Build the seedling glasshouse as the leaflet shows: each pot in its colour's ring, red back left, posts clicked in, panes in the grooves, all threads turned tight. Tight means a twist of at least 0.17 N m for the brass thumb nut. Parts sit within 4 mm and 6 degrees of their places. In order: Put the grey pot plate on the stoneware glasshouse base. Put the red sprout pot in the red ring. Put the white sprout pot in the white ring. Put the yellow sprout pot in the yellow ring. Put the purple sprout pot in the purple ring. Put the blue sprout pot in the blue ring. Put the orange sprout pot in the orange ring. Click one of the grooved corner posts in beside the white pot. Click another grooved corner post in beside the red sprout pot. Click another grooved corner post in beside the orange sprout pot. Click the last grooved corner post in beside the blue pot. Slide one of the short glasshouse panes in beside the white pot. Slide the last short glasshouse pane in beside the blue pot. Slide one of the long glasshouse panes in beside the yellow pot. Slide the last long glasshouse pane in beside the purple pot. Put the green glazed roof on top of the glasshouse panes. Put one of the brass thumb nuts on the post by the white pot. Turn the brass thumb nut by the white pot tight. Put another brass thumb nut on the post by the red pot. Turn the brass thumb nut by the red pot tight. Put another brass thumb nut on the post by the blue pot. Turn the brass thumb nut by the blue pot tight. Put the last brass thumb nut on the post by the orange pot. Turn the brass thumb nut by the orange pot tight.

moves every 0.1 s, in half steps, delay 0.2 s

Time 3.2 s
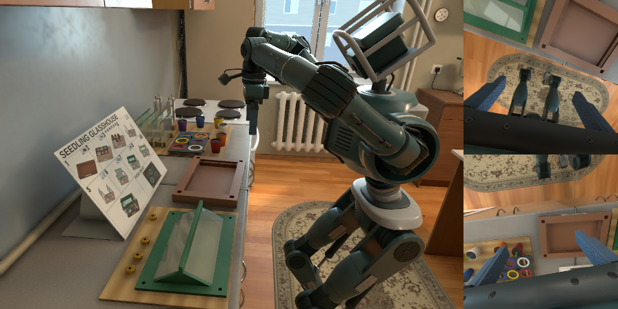C525 R520575535500600500501500400110e567533592 L515578467501600501497499600110e547534400

hold
R500496500 L500494500
R500482500e500482500 L500482500e500482500
R500466500e500464500 L500466500e500464500
R500452500e500454500 L500454500e500454500
R500446500e500454498 L500446500e500454502
R500450500e500456498 L500448500e500456502
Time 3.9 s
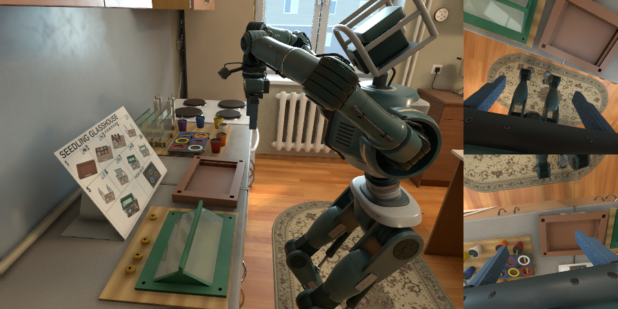C525 R520568535500600500501500400110e567527592 L514572467501600501497499600110e547528400

R500456500e500458500 L500456500e500458500
R500460500e500458500 L500460500e500458500
R500462500e500460500 L500464500e500460500
R500470500e500462502 L500470500e500462498
R500484500e500474502 L500484500e497474496
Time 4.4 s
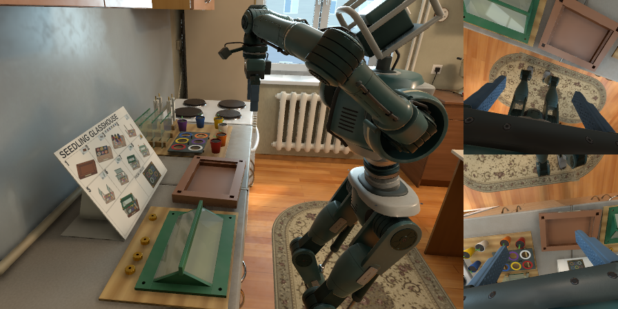C525 R520556535500600500501500400110e567515591 L514559467501600501497499600110e547516400

R500496500
hold
hold
hold
hold
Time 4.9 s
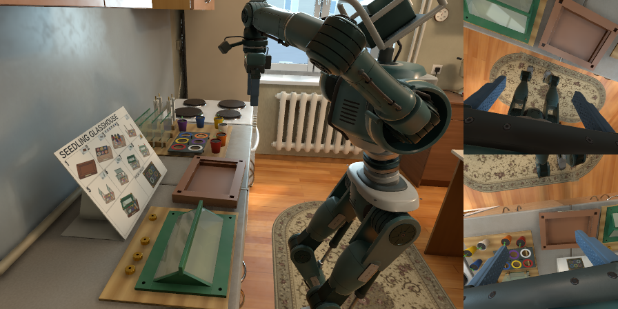C525 R520554535500600500501500400110e567512592 L514558467501600501497499600110e547513400

B500498503
B500493509
B499488517
B499482525
B498477532
B498473538
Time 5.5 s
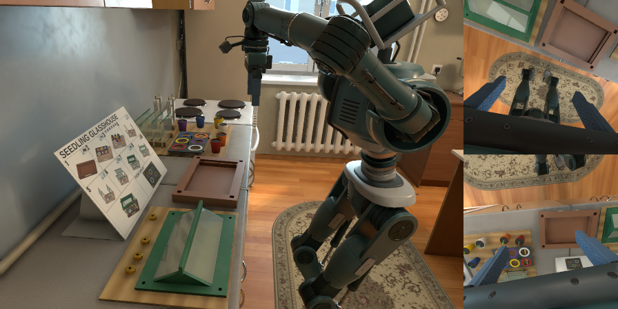C525 R518554535500600500506500400110e562512594 L515557467501600501493499600110e551513401

B499470542
B499467547
B499464550
B499463552
B499463552
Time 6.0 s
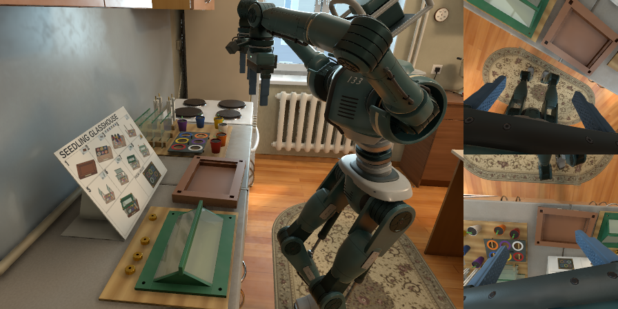C525 R510554535500600500522500402110e545512600 L519558467501600501477499597110e565513408

B498464550
B498466548
B499467547
B499470542
B499475536
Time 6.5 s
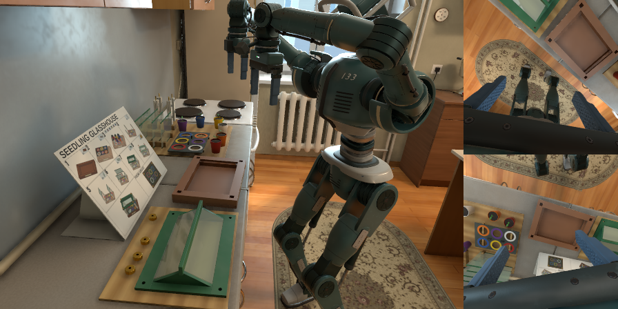C525 R502554533500600500540500408110e524512603 L523557468500600501459499591110e579513419

B499479530
B499484523
B499489515
B499495507
hold
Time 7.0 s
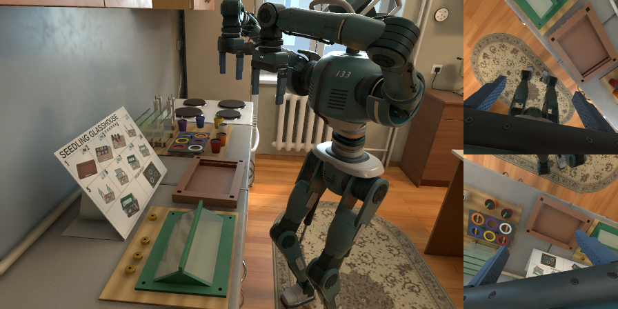C525 R497554532500600500549500413110e512512604 L525557469500600501450499587110e586513425

hold
hold
hold
R494510509500516500500
R487522519500534500500
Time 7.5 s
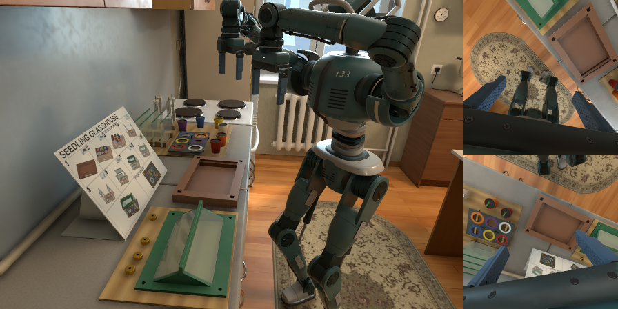C525 R497554531500600500549500413110e512512604 L525557469500600501450499586110e586513426

R475538531500556500500
R467550539500574500500e505520536
R464556545500584500500e507522539
R466554545498584500500
R466556545498584500500e497546537
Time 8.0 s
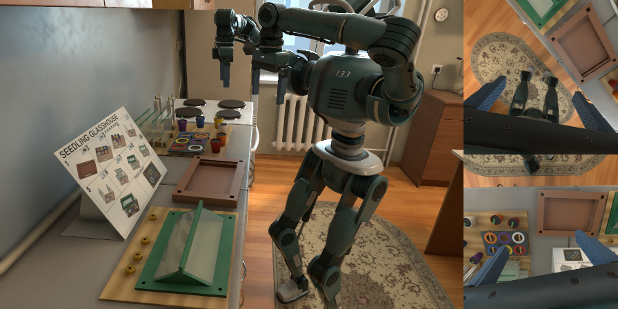C525 R491564540501600500497500400110e512517611 L525557469500600501450499586110e586513426

R464558545500584500500e494550536
R464556545500584500500e496552533
R464556545500586500500e500550531
R464556545500586500500e502552530
R464556545500584500500
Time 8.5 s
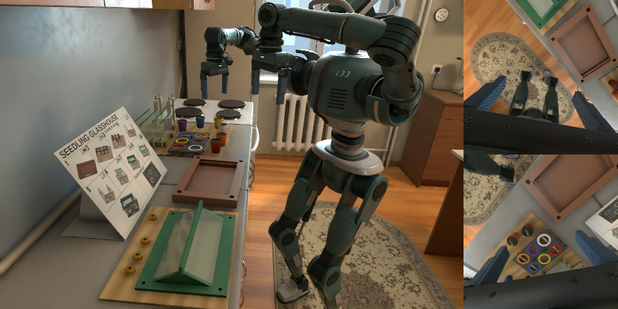C525 R481580552500600500427500432110e512530621 L525558469500600501450499586110e586513426

R464556545500584500500
R464556545500584500500e506542523
R463556543500584500500
R463556543500584500500
R466556545500584500500
